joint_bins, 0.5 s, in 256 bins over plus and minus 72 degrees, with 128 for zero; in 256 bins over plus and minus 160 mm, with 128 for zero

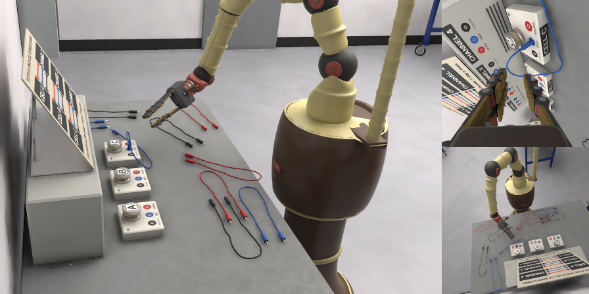R joints 43 25 48 88 98 64 -40, 614 -208 958, 80 47 -38, -54 27 -80, 30. Torso joints 284. Base. Camera 929 1382 1736, -30 -83 -48, -95 30 8

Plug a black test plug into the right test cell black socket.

128 110 124 127 78 117 85 57 128 128 128 128
